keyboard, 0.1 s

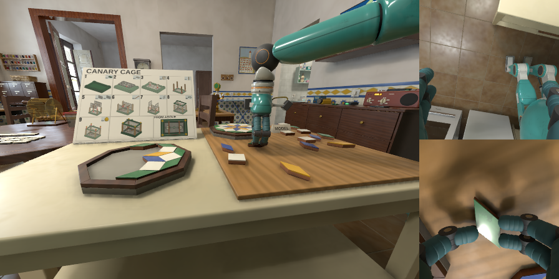R 145 138 442, -1 100 0, -13 0 -99, 21, tips 0 -20 130, 12 18 131, -12 17 131. L -401 -112 -21, 1 100 0, 95 0 32, 126, tips 0 75 145, 12 -74 147, -12 -74 147. Base. Head -19 16. Camera 156, 0 27 96, 100 0 0

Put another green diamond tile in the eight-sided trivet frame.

R> r3 x15 thumb 0 2 0 index 0 -1 0 middle 0 -1 0
